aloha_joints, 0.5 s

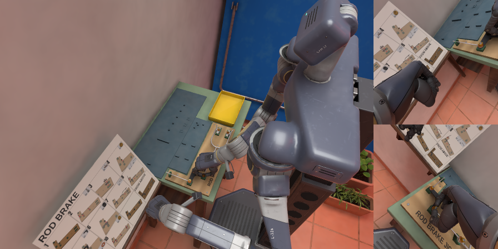R joints -10 8 -65 102 -25 -84 57, 289 108 26, 3 1 -100, 95 30 3, 3, tips 18 34 106, 19 59 108, 6 45 70, -10 42 62, -21 40 56. L joints -66 -50 76 111 66 -60 -29, 362 338 66, -1 0 -100, -90 43 1, 0, tips 21 -44 80, 18 -47 124, 6 -44 74, -10 -40 66, -22 -39 60. Torso joints 657. Base. Camera 138 635 1005, 26 -59 -76, -92 -39 0
[-1.152, -0.878, 1.335, 1.931, 1.146, -1.054, -0.513, 0.00, 0.021, -0.044, 0.080, 0.018, -0.047, 0.124, 0.006, -0.044, 0.074, -0.010, -0.040, 0.066, -0.022, -0.039, 0.060, -0.179, 0.148, -1.138, 1.772, -0.434, -1.468, 0.992, 0.03, 0.018, 0.034, 0.106, 0.019, 0.059, 0.108, 0.006, 0.045, 0.070, -0.010, 0.042, 0.062, -0.021, 0.040, 0.056, 0.657, 0.000, 0.000, 0.000]

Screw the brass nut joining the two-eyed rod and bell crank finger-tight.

[-1.151, -0.878, 1.335, 1.931, 1.145, -1.054, -0.512, 0.00, 0.021, -0.044, 0.080, 0.018, -0.048, 0.125, 0.006, -0.044, 0.074, -0.010, -0.040, 0.066, -0.022, -0.039, 0.060, -0.178, 0.147, -1.138, 1.771, -0.436, -1.467, 0.993, 0.00, 0.008, 0.036, 0.106, 0.027, 0.055, 0.108, 0.006, 0.045, 0.069, -0.010, 0.041, 0.061, -0.021, 0.040, 0.056, 0.658, 0.000, 0.000, 0.000]
